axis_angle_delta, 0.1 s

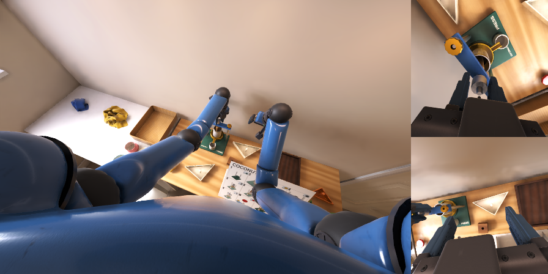R 554 -208 367, 42 0 -91, -22 -97 -11, 94. L 640 7 239, 0 0 -100, -55 83 0, 36. Base. Camera 97 10 962, 49 8 -87, 15 -99 0

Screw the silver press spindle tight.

right position: 0.0 0.0 0.0
left position: 0.0 0.0 0.1; rotation: 0.00 0.00 1.00 26.0; gripper: 4.2
base: 0.0 0.0 0.0
